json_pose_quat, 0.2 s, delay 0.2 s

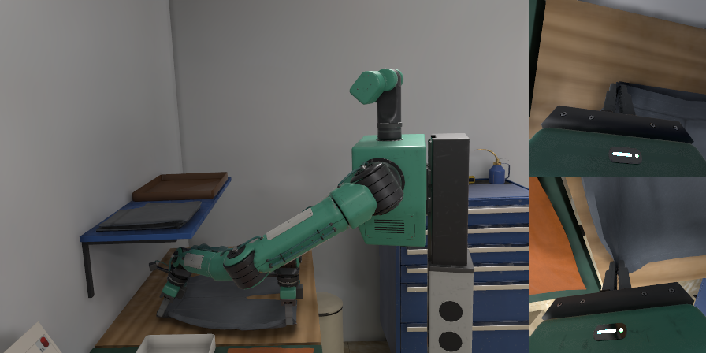R 351 169 46, 1 1 -100, 23 -97 0, 4. L 799 168 32, 47 11 -88, 23 -97 0, 7. Base. Camera -29 1515 753, 30 -94 -18, -95 -30 -5
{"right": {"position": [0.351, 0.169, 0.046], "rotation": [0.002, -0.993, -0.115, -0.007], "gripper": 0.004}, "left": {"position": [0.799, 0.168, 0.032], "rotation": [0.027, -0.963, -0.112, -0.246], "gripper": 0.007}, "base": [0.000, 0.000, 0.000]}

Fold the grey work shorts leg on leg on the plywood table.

{"right": {"position": [0.357, 0.141, 0.091], "rotation": [0.012, -0.993, -0.115, -0.022], "gripper": 0.000}, "left": {"position": [0.802, 0.151, 0.057], "rotation": [0.037, -0.950, -0.109, -0.290]}}
